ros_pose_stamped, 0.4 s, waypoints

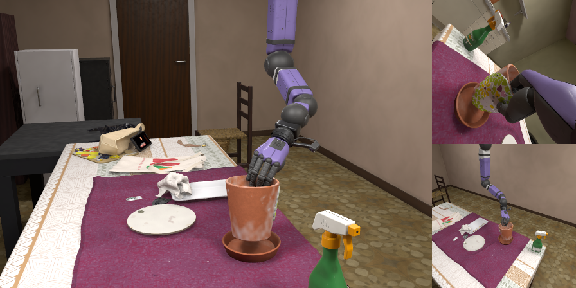R 365 150 151, 34 -24 -91, 91 33 25, 4, tips 16 40 121, 20 61 122, 6 58 123, -13 59 119, -27 62 108. Base. Camera 1233 679 536, -76 -60 -25, -62 79 -1
pose: {position: {x: 0.3646, y: 0.1501, z: 0.1511}, orientation: {x: 0.578, y: 0.788, z: 0.003, w: 0.212}}
gripper: {position: 0.0044}
thumb: {thumb_x: 0.0156, thumb_y: 0.0398, thumb_z: 0.1209}
index: {index_x: 0.0204, index_y: 0.0609, index_z: 0.1216}
middle: {middle_x: 0.0056, middle_y: 0.0576, middle_z: 0.1227}
ring: {ring_x: -0.0127, ring_y: 0.0594, ring_z: 0.1191}
little: {little_x: -0.0273, little_y: 0.0616, little_z: 0.1080}
base: {forward: 0.0000, left: 0.0000, turn_left: 0.000}

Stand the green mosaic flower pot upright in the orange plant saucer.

pose: {position: {x: 0.3614, y: 0.1476, z: 0.1311}, orientation: {x: 0.571, y: 0.796, z: -0.043, w: 0.196}}
gripper: {position: 0.0000}
thumb: {thumb_x: 0.0133, thumb_y: 0.0736, thumb_z: 0.0999}
index: {index_x: 0.0206, index_y: 0.0460, index_z: 0.1162}
middle: {middle_x: 0.0052, middle_y: 0.0436, middle_z: 0.1157}
ring: {ring_x: -0.0119, ring_y: 0.0547, ring_z: 0.1176}
little: {little_x: -0.0277, little_y: 0.0592, little_z: 0.1079}
base: {forward: 0.0001, left: 0.0000, turn_left: -0.001}
